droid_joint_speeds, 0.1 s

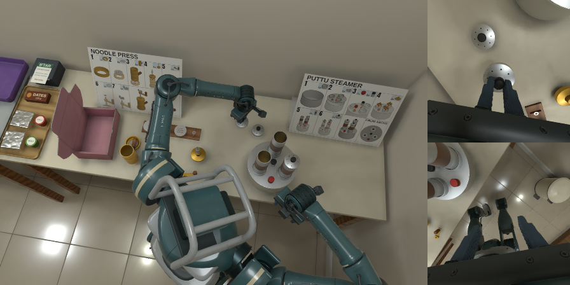R joints 128 51 -94 131 -55 93 -94, 281 -162 300, -1 1 -100, -9 -100 -1, 67. L joints 106 41 -118 90 -78 73 135, 509 229 122, 1 1 -100, -100 0 -1, 17. Torso joints 397. Base. Camera -25 -127 1395, 27 27 -93, 70 -71 0

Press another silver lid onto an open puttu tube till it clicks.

[0.00, 0.00, 0.00, 0.00, 0.00, 0.00, 0.00, 0.39, 0.31, -0.13, 0.24, 0.24, 0.24, 0.37, -0.05, 1.00, 0.000, 0.000, 0.000, 0.00]
